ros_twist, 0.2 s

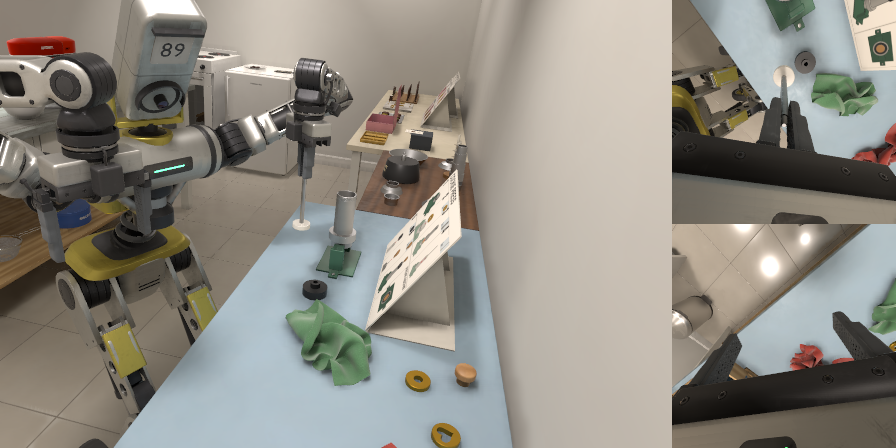R 374 -277 315, 0 0 -100, 0 100 0, 110. L 319 205 290, 0 -1 -100, 96 -28 1, 9. Base. Camera 955 -539 633, -53 73 -43, 78 62 9

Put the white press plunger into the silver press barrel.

right_twist: {linear: {x: 0.000, y: 0.000, z: 0.000}, angular: {x: 0.00, y: 0.00, z: 0.00}}
right_gripper: {position: 0.110}
left_twist: {linear: {x: 0.013, y: 0.208, z: 0.176}, angular: {x: -0.02, y: 0.03, z: 0.83}}
left_gripper: {position: 0.001}
cmd_vel: {linear: {x: 0.000, y: 0.000}, angular: {z: 0.00}}
